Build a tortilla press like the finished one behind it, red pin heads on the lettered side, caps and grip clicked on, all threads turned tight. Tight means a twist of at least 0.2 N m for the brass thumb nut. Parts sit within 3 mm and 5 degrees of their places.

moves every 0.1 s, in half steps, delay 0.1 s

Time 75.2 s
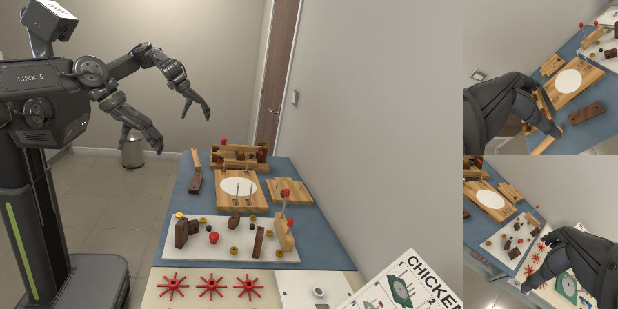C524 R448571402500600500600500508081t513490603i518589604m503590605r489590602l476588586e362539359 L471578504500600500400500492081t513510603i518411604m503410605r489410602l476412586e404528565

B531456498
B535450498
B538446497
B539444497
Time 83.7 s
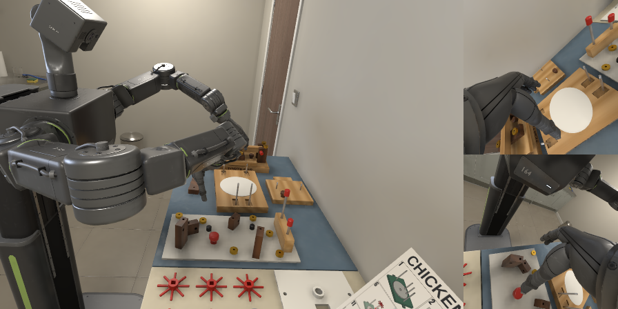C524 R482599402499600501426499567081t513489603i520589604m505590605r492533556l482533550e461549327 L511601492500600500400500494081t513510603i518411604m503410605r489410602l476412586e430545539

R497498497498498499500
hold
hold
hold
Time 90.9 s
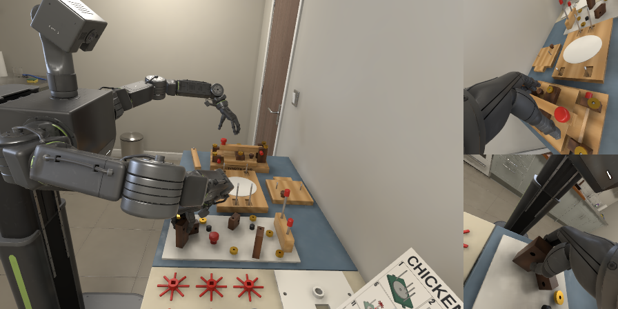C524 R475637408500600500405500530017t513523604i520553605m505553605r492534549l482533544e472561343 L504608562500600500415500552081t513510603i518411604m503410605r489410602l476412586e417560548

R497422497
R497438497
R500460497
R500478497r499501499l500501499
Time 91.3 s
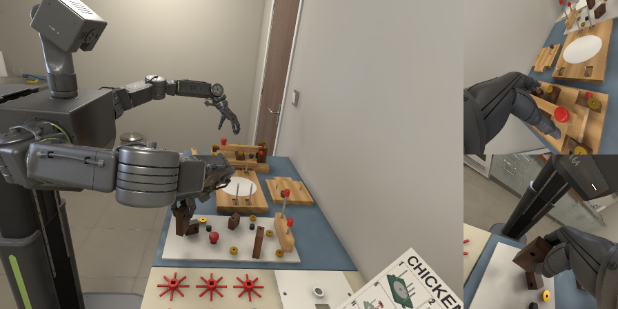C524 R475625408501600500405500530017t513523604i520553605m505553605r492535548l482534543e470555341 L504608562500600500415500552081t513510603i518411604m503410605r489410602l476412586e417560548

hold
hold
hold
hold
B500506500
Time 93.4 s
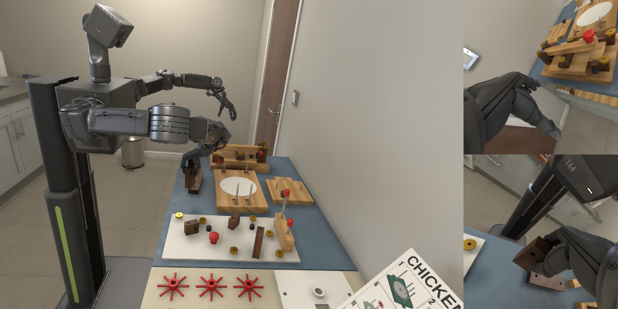C524 R472622468500600500405500530017t513523604i520553605m505553605r491536547l482535543e466554400 L501609622500600499415500552081t513510603i518411604m503410605r489410602l476412586e414560607

hold
hold
hold
hold
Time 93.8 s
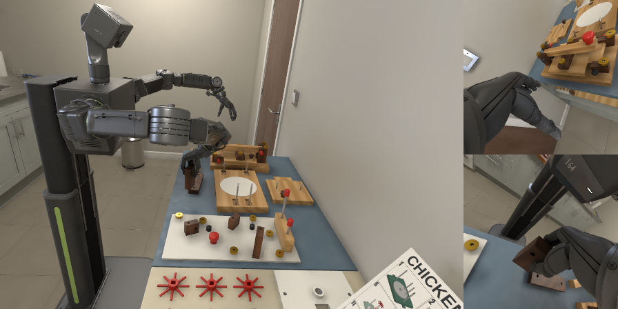C524 R472623467500600500405500530017t513523604i520553605m505553605r491536547l482535543e467554400 L500608621500600500415500552081t513510603i518411604m503410605r489410602l476412586e414560607

hold
hold
R503496497500508500500
R508494496500518500500
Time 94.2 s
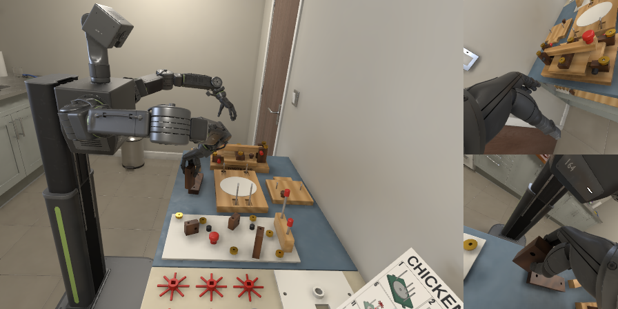C524 R472623468500600500405500530017t513523604i520553605m505553605r491536547l482535543e467554400 L500608621500600500415500552081t513510603i518411604m503410605r489410602l476412586e414560607

R518490497500534500500
R526488493500546500500
R532484493500558500500e484490469
R533482491500562500500e481486466
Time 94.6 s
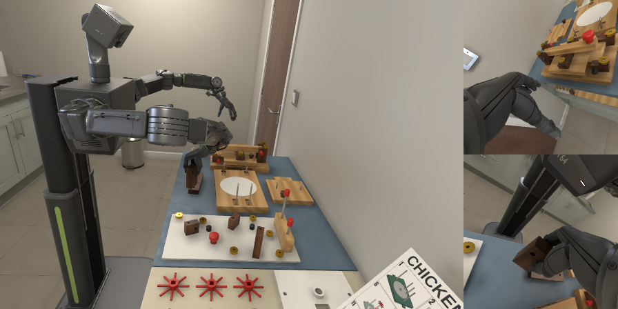C524 R475621467500600500410500545017t513523604i520553605m505553605r491536547l482535543e465554397 L500608622500600500415500552081t513510603i518411604m503410605r489410602l476412586e414560607

R536482491501564498500m500494498r500501500e479486465
R538482492501564498500e480488468
R538482492501566498500e480486471
R536482491500566500500e478492467
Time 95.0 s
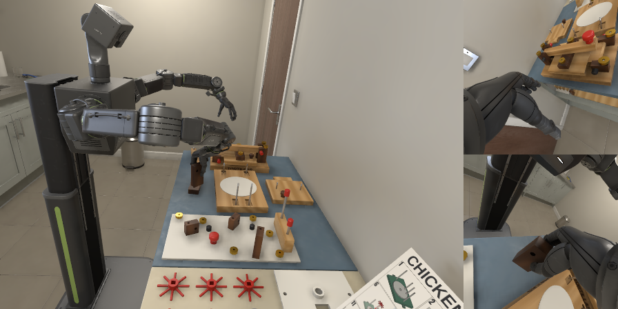C524 R481619466500600500432500573017t513523604i520553605m505553605r491536547l482535543e462551391 L500608622500600500415500552081t513510603i518411604m503410605r489410602l476412586e414560607

R535482492500566500500e480498468
R535482492500564500500
R538482492501564498500
R538482492501564498500
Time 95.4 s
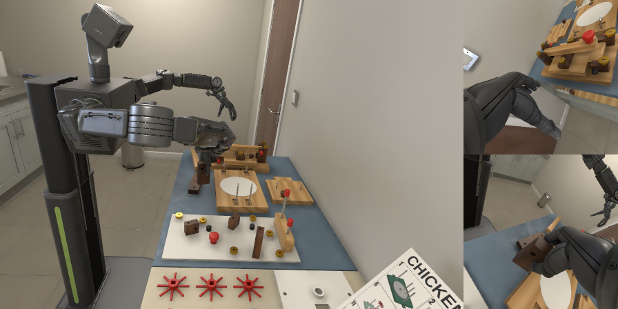C524 R487616465500600499464501593017t513523604i520553605m505553605r491536547l482535543e458550386 L500608621500600500415500552081t513510603i518411604m503410605r489410602l476412586e414560607

R536482491501566498500
R535482492500566500500
R535482492500566500500e485472493
R536482491500564500500e488478496
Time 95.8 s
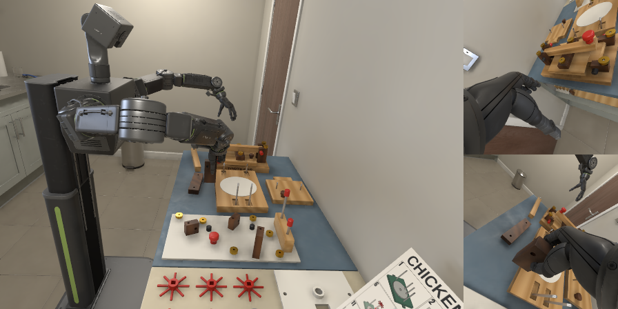C524 R493613464500600500500500600017t513523604i520553605m505553605r491536547l482535543e455546383 L500608622500600500415500552081t513510603i518411604m503410605r489410602l476412586e414560607

R536482491501564498500e491484498
R538482492501564498500e493484499
R536482494501566498500e497486503
R536482494500566500500e501490506
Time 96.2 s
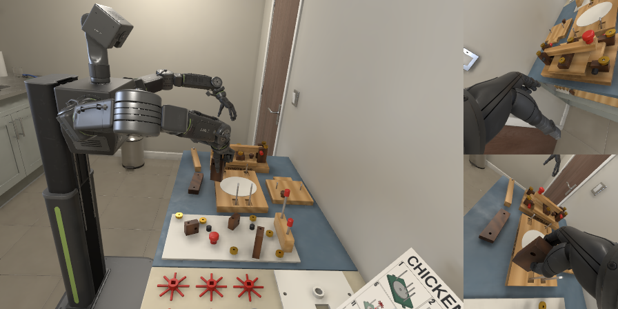C524 R500611463500600499536500593017t513523604i520553605m505553605r491536547l482535543e453543383 L500608621500600500415500552081t513510603i518411604m503410605r489410602l476412586e414560607

R536480494500566500500e505498507
R536482494500566500500e508498512
R536482494501566498500
R536482491501566498500
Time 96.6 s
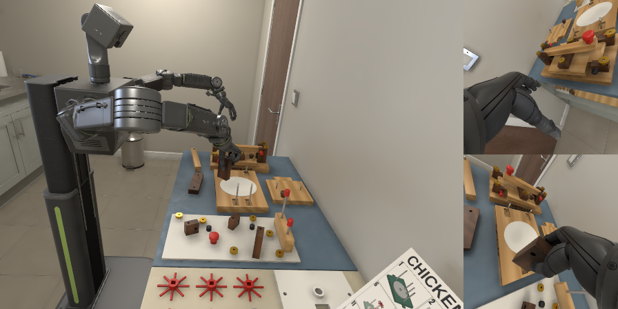C524 R506608462499600499567501574017t513523604i520553605m505553605r491536547l482535543e453541384 L500608622500600500415500552081t513510603i518411604m503410605r489410602l476412586e414560607

R538480492501566498500
R535482492501566498500
R533482494498564499500
R532486493498558499500e517480542
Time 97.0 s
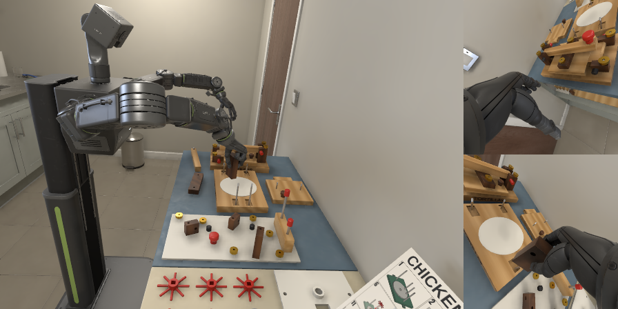C524 R512605461500600500590501544017t513523604i520553605m505553605r491536547l482535543e455539387 L500608621500600500415500552081t513510603i518411604m503410605r489410602l476412586e414560607

R525500495500548500500
R521516494501536498500
R511528496501524498500
R504530495
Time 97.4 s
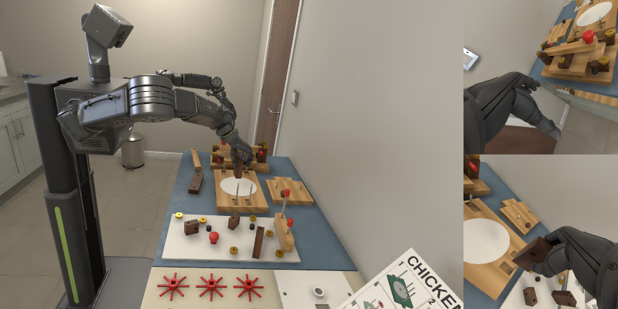C524 R517605460499600500599501516017t513523604i520553605m505553605r491536547l482535543e458537393 L500608622500600500415500552081t513510603i518411604m503410605r489410602l476412586e414560607

hold
R497510497t503515496m499493497
hold
hold
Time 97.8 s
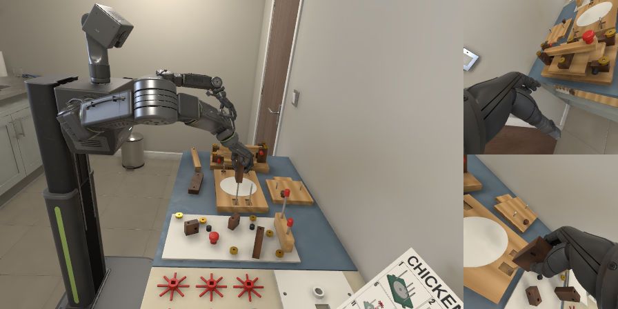C524 R518609460500600500599500511017t513523604i520553605m505553605r491536547l482535543e459539395 L501608621500600500415500552081t513510603i518411604m503410605r489410602l476412586e414560607

hold
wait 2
R498500499
R498504499504498501500t500515496i499491497m500494498
R498506499506496499500
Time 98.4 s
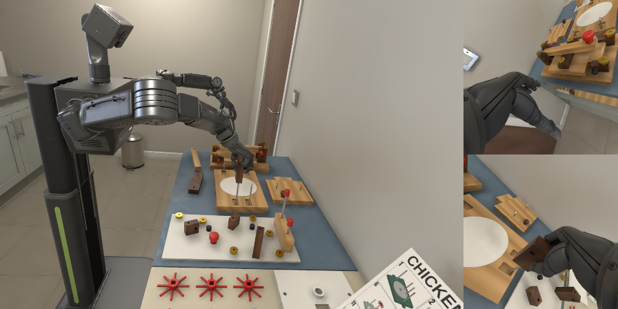C524 R518609460500600500599500511017t514523604i520553605m505553605r491536547l482535543e459539395 L500608622500600500415500552081t513510603i518411604m503410605r489410602l476412586e414560607

R497508497
R497506497503498500500
R497506497
hold
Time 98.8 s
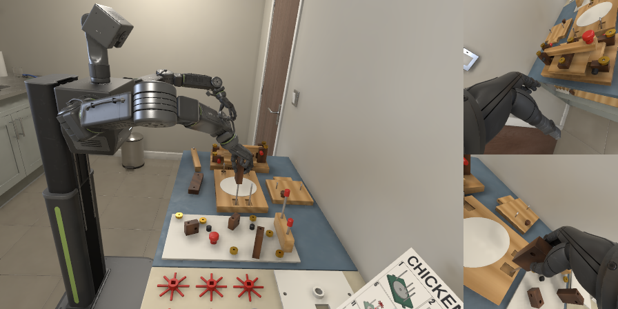C524 R518610460500600502599500512017t513523604i521553605m505553605r491536547l482535543e459540394 L500608621500600500415500552081t513510603i518411604m503410605r489410602l476412586e414560607

R497504497
R497504497
R497504497
R498506499
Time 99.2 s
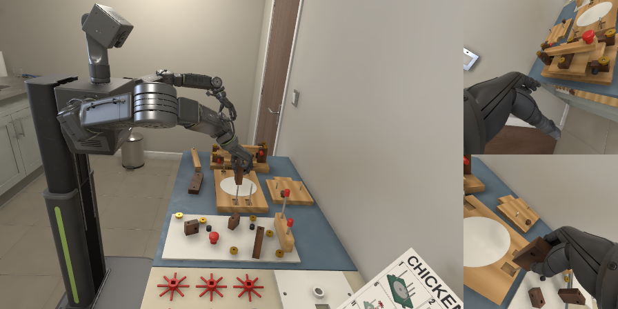C524 R518611460500600502599500512017t513523604i521553605m505553605r491536547l482535543e460541393 L500608622500600500415500552081t513510603i518411604m503410605r489410602l476412586e414560607

R498506499
R498506499
hold
hold
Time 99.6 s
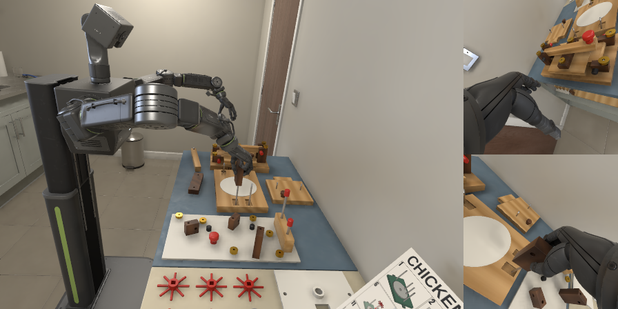C524 R518612460500600502599500512017t513523604i521553605m505553605r491536547l482535543e460541394 L500608622500600500415500552081t513510603i518411604m503410605r489410602l476412586e414560607

hold
R497512497
R497524497
R497536497e511516509
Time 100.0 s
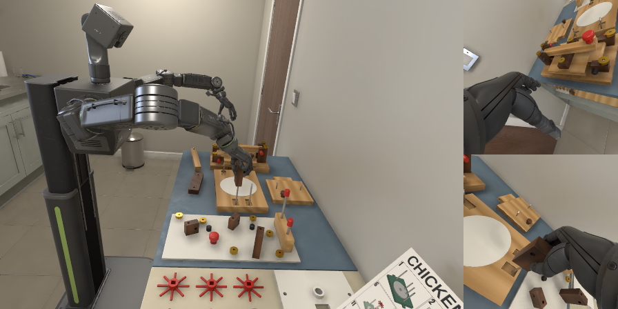C524 R518614460500600502599500512017t513523604i521553605m505553605r491536547l482535543e460542394 L500608622500600500415500552081t513510603i518411604m503410605r489410602l476412586e414560607

R498542496e511518509
R498544496
R498544499e513538503
R498544499e511544496
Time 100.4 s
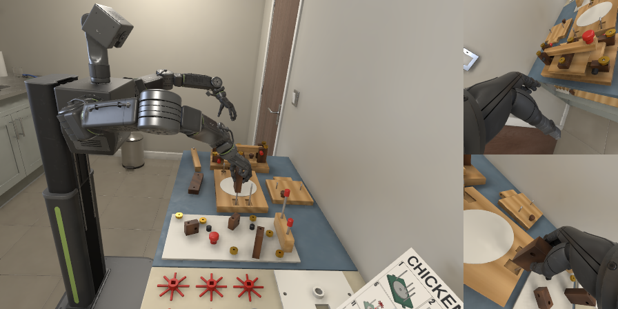C524 R518621460500600502599500512017t513523604i521553605m505553605r491536547l482535543e462544395 L500608622500600500415500552081t513510603i518411604m503410605r489410602l476412586e414560607

R497544497e511546499
R497544497
R497544497
R498538499
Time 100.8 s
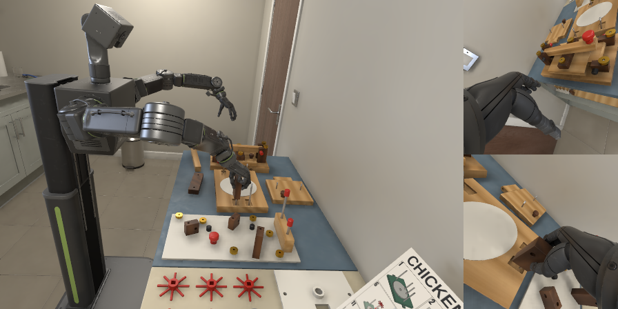C524 R518628460500600502599500512017t513523604i521553605m505553605r491536547l482535543e463551394 L500608621500600500415500552081t513510603i518411604m503410605r489410602l476412586e414560607

R498532499t503515495i498492497
R498522499501498498500
R498512499501496498500
R498504499500498500500
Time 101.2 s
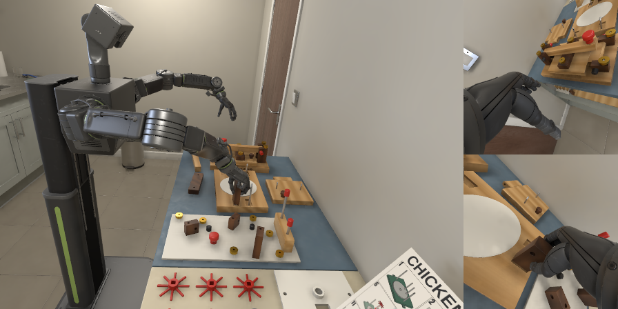C524 R518633460500600502599500513017t514523604i520553605m505553605r491536547l482535543e464555395 L500608622500600500415500552081t513510603i518411604m503410605r489410602l476412586e414560607

R497500497500502500500
R497500497500506500500
R496500499500508500500t500515496
R497500497
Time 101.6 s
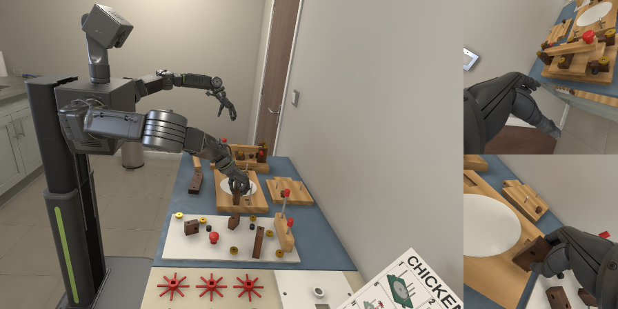C524 R518634460500600502599500512017t514523604i520553605m505553605r491536547l482535543e464556395 L500608622500600500415500552081t513510603i518411604m503410605r489410602l476412586e414560607

hold
R498500496500500500500
R498500496500498500500
R500500497500494500500
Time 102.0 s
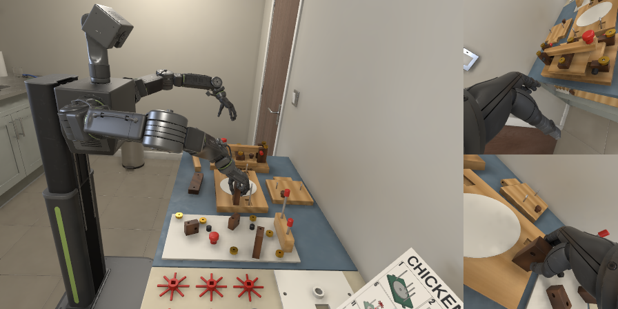C524 R518634460500600502599500510017t513523604i520553605m505553605r491536547l482535543e465556395 L500608622500600500415500552081t513510603i518411604m503410605r489410602l476412586e414560607

R500500497500492500500
R498500499500492500500
hold
hold
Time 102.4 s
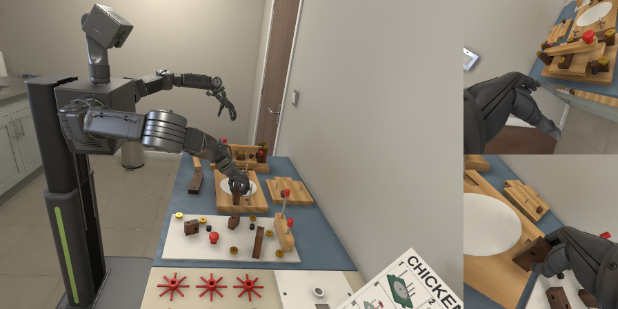C524 R518634460500600502599500514017t513523604i520553605m505553605r491536547l482535543e464556395 L500608622500600500415500552081t513510603i518411604m503410605r489410602l476412586e414560607

hold
R497500497500504500500
R497500497500506500500
R498500496500508500500
hold
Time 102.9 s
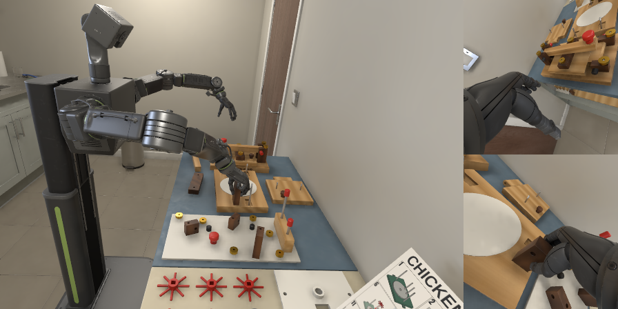C524 R518634460500600502599500512017t513523604i520553605m505553605r491536547l482535543e465556395 L500608622500600500415500552081t513510603i518411604m503410605r489410602l476412586e414560607

R498502496
R498502499501498498500
hold
R498502499500496500500
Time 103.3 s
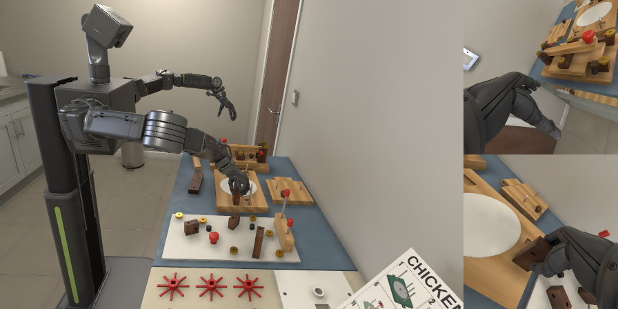C524 R518634460500600502599500511017t513523604i520553605m505553605r491536547l482535543e465556395 L500608622500600500415500552081t513510603i518411604m503410605r489410602l476412586e414560607

hold
hold
hold
R497500497500504500500
R496498499501508498500
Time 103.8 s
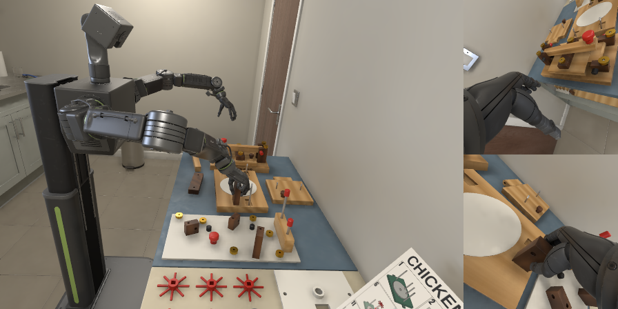C524 R518634460500600502599500512017t513523604i520553605m505553605r491536547l482535543e465556395 L500608622500600500415500552081t513510603i518411604m503410605r489410602l476412586e414560607

R497498497501510498500
R497498497500508500500
R498498496500502500500e502496504
R499498494500498500500e500494503
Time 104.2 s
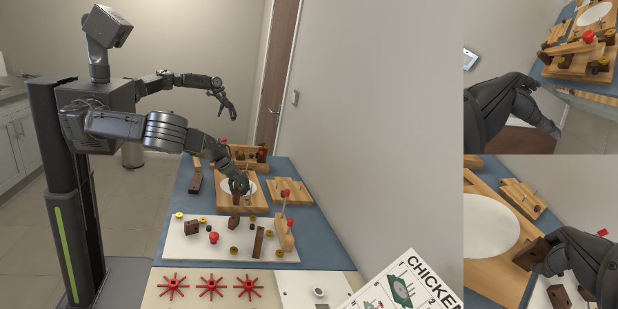C524 R518634460500600502600499508017t513523604i520553605m505553605r491536547l482535543e465557395 L501608621500600500415500552081t513510603i518411604m503410605r489410602l476412586e414560607

R501500496500492500500e498492499
R501500498500488500500
R500500500500486500500
R497500500500486500500
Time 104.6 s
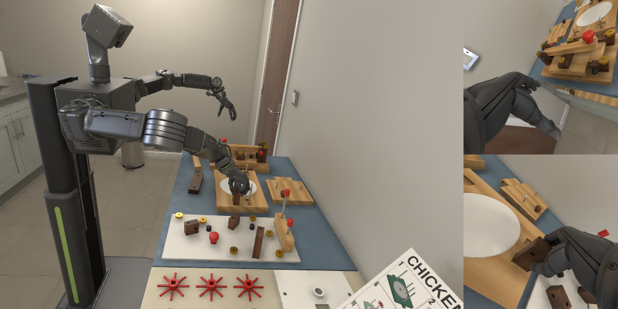C524 R518634460500600502599500511017t513523604i520553605m505553605r491536547l482535543e465556395 L500608622500600500415500552081t513510603i518411604m503410605r489410602l476412586e414560607

hold
R496498499502496501500t500516495i499492498
R496498499502504501500
R495498496501510498500
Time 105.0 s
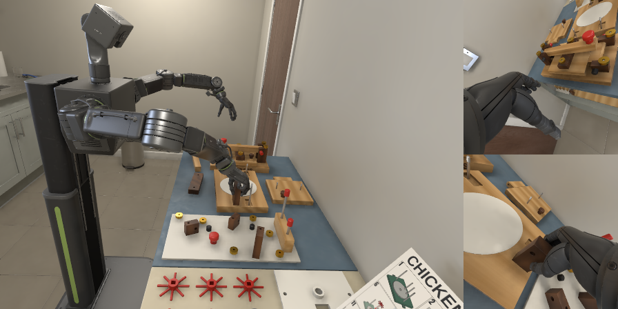C524 R518634460500600502599500517017t513523604i520553605m505553605r491536547l482535543e464555395 L500608621500600500415500552081t513510603i518411604m503410605r489410602l476412586e414560607

R497500495501514498500
R499500494500514500500
R501500496500512500500
R501498498
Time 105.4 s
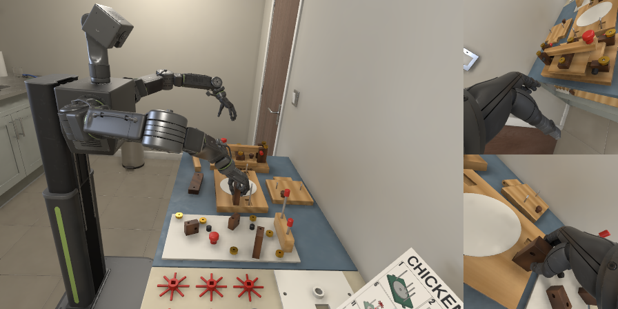C524 R518634460500600502599500511017t513523604i520553605m505553605r491536547l482535543e465556395 L500608622500600500415500552081t513510603i518411604m503410605r489410602l476412586e414560607

R500498500500500500500
R499498502500494500500
R497498500500488500500
R496500499500486500500
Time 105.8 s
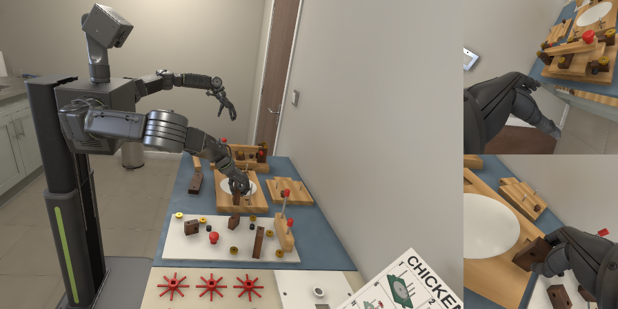C524 R518634460500600502600500509017t512523604i520553605m505553605r491536547l482535543e465556395 L500608622500600500415500552081t513510603i518411604m503410605r489410602l476412586e414560607

R494500498500486500500
R495500496
R498500496500498500500
R500500497500508500500
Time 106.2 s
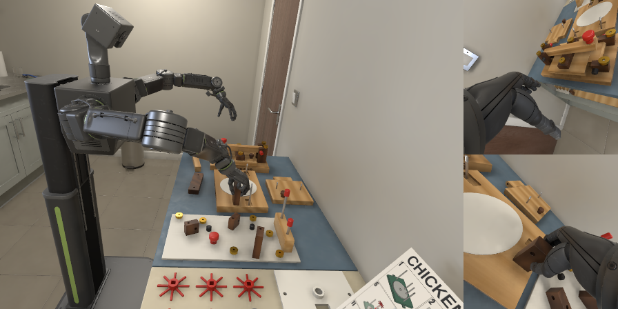C524 R518634460500600502599500516017t513523604i520553605m505553605r491536547l482535543e464556394 L501608622500600500415500552081t513510603i518411604m503410605r489410602l476412586e414560607

hold
hold
hold
hold
